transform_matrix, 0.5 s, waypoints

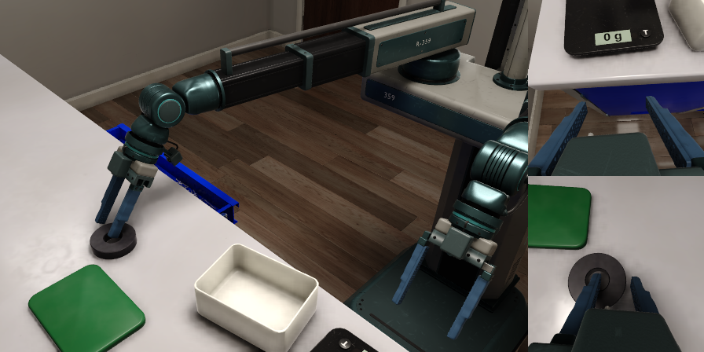R 871 -313 28, 58 -4 -81, -6 -100 0, 40. L 633 195 29, 59 2 -81, 3 -100 -1, 80. Camera 1141 373 634, -56 -58 -59, -72 70 0
right matrix: 0.810 -0.056 0.584 0.871 -0.044 -0.998 -0.035 -0.313 0.585 0.003 -0.811 0.028; gripper: 0.040
left matrix: 0.807 0.033 0.589 0.633 0.023 -0.999 0.024 0.195 0.590 -0.006 -0.808 0.029; gripper: 0.080

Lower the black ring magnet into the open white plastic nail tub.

right matrix: 0.854 -0.056 0.518 0.875 -0.046 -0.998 -0.032 -0.313 0.519 0.004 -0.855 0.018
left matrix: 0.808 0.033 0.588 0.633 0.023 -0.999 0.024 0.195 0.588 -0.006 -0.809 0.029
